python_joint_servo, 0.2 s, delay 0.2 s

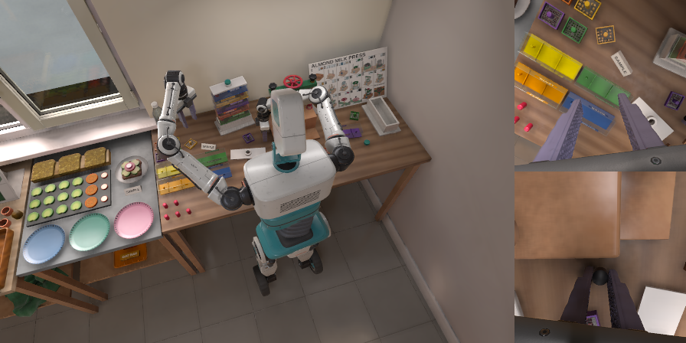R joints 103 13 -123 76 -68 65 160, 524 -78 16, 0 0 -100, -97 26 0, 22. L joints 124 35 -107 62 113 -106 -119, 538 293 308, 0 0 -100, 56 -83 0, 53. Torso joints 388. Base. Camera -533 294 1391, 52 -15 -84, -36 -93 -5
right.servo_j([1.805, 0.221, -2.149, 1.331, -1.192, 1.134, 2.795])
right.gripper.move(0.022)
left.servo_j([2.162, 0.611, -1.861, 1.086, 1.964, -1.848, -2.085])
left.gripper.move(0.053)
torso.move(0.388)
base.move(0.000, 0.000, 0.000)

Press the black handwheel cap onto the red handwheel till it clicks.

right.servo_j([1.829, 0.227, -2.138, 1.340, -1.180, 1.155, 2.793])
right.gripper.move(0.001)
left.servo_j([2.162, 0.612, -1.860, 1.088, 1.965, -1.848, -2.085])
